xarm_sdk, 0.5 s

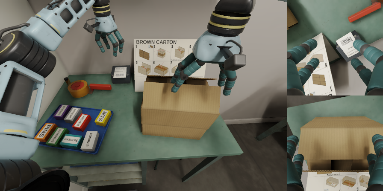R 408 -41 305, 0 0 -100, -22 98 0, 112, tips 18 -66 131, 19 66 131, -19 66 131, -19 -65 131. L 577 325 278, 5 -1 -100, 23 97 0, 56, tips 18 36 131, 19 -36 131, -19 -36 131, -19 37 131. Base. Head 18 46. Camera 131 26 513, 66 22 -72, 31 -95 0
right.set_servo_cartesian([407.6, -40.8, 305.1, -179.9, -0.1, -167.3])
right.set_gripper_position(850)
right.move_thumb(18.1, -65.8, 130.9)
right.move_index(18.6, 66.3, 131.1)
right.move_middle(-18.6, 65.8, 130.9)
right.move_ring(-18.6, -65.3, 131.3)
left.set_servo_cartesian([577.4, 325.3, 278.4, -179.9, 3.0, 166.5])
left.set_gripper_position(426)
left.move_thumb(18.4, 36.1, 131.4)
left.move_index(18.6, -36.0, 131.1)
left.move_middle(-18.6, -36.1, 131.3)
left.move_ring(-18.6, 36.5, 131.4)
base.move(0.0, 0.0, 0.0)
head.move(18.2, 45.5)

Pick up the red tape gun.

right.set_servo_cartesian([407.8, -40.7, 304.9, -179.9, -0.1, -167.3])
right.set_gripper_position(847)
right.move_thumb(18.3, -65.4, 131.6)
right.move_index(18.6, 65.8, 130.6)
right.move_middle(-18.6, 66.2, 130.8)
right.move_ring(-18.6, -65.7, 131.1)
left.set_servo_cartesian([577.7, 402.8, 194.5, -186.0, -10.9, 125.6])
left.set_gripper_position(429)
left.move_thumb(18.4, 36.3, 131.4)
left.move_index(18.6, -36.3, 131.1)
left.move_middle(-18.6, -36.5, 131.3)
left.move_ring(-18.6, 36.1, 131.5)
base.move(0.1, -0.2, 0.0)
